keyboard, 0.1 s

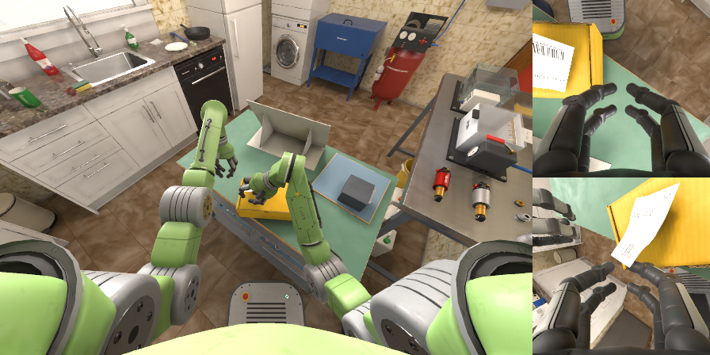R -63 578 335, -51 84 18, 78 54 -30, 15, tips 18 -16 146, 18 16 146, -18 16 147, -18 -16 147. L -170 594 450, -1 98 -18, -100 0 7, 12, tips 19 14 147, 18 -14 147, -18 -14 147, -18 14 147. Base. Head 0 54. Camera 1558, 0 81 58, 100 0 0

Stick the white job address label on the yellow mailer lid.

R> d5 f3 index 0 1 1
